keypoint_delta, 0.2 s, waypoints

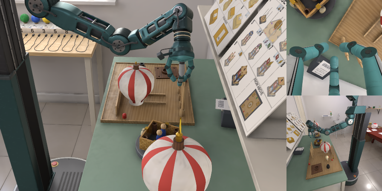R 143 609 1052, 0 100 -1, 1 1 100, 25, tips 0 -22 153, 18 10 152, -18 10 152. Base. Camera 838, 0 54 84, 100 -1 0

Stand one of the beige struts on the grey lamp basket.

R522500546499500494503500503t500500500i501500500m500501500 B500500500
